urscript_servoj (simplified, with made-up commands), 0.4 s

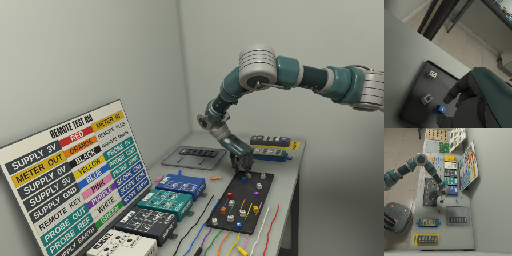R joints 115 36 115 92 45 83 -27, 182 -525 48, -1 -1 -100, -20 98 0, 9, tips 15 30 125, 15 64 125, 7 43 74, -10 40 66, -21 40 59. Torso joints 631. Base. Camera 1039 26 561, -70 -64 -32, -64 76 -10
servoj([2.0132, 0.6206, 2.0086, 1.6025, 0.7809, 1.4520, -0.4700])
rq_move(232)
set_thumb([0.015, 0.030, 0.125])
set_index([0.015, 0.064, 0.125])
set_middle([0.007, 0.043, 0.074])
set_ring([-0.010, 0.040, 0.066])
set_little([-0.021, 0.040, 0.059])
set_torso([0.631])
set_base([0.000, 0.000, 0.0000])

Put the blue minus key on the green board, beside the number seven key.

servoj([2.0042, 0.6054, 2.0315, 1.6248, 0.7954, 1.4279, -0.4652])
set_base([0.000, 0.000, -0.0003])
